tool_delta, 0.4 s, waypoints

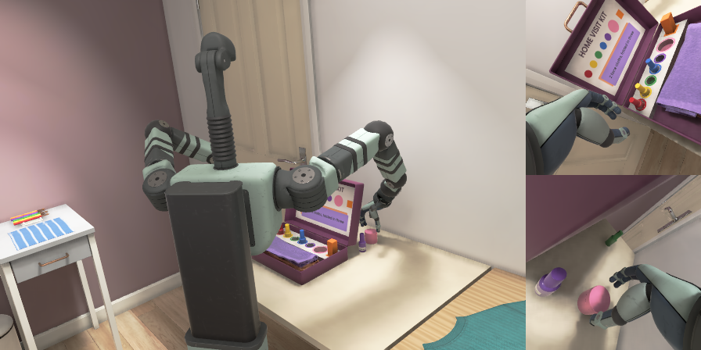R 321 734 1530, 0 100 0, -51 1 86, 60, tips 12 2 105, 20 75 106, 6 75 105, -8 34 55. L -92 645 1636, 0 100 1, -97 1 -26, 24, tips 13 -21 104, 20 -58 105, 5 -58 105, -9 -34 56. Base. Camera 798, -3 30 95, 99 11 0

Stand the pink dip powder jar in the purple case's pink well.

R500500523500500500495t500503500i500497500m500498500r500500500 L500500500500500500499t500500500i500500500m500500500r500500500 B500500500
